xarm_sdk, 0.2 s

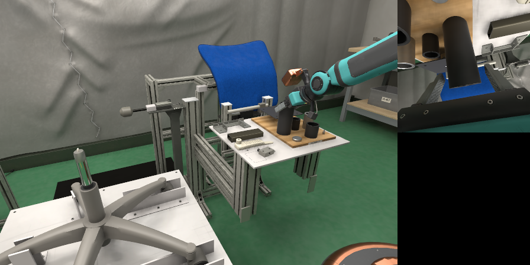R 670 4 128, 77 1 -64, -1 100 0, 84. Base. Camera -86 669 471, 85 -30 -43, -35 -94 -3
arm.set_servo_cartesian([669.8, 3.5, 128.4, -179.9, 50.2, -179.4])
arm.set_gripper_position(647)
base.move(0.0, 0.0, 0.0)

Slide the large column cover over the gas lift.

arm.set_servo_cartesian([677.2, 3.6, 121.5, -179.9, 50.2, -179.4])
